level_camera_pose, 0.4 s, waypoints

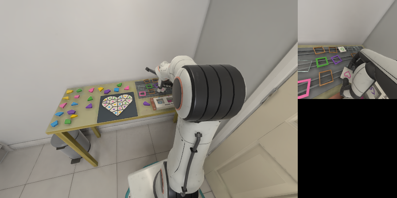R 101 554 684, -15 98 10, 54 0 84, 24, tips 24 35 155, 23 99 157, 9 62 97, -14 59 86, -30 57 78. Base. Camera 603, 0 69 72, 100 0 0
R525639421485598510554500584024t500500500i500500500m500500500r500500500l500500500 B500500500

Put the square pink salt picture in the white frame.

R528639417491599515586500551009t500503499i501497499
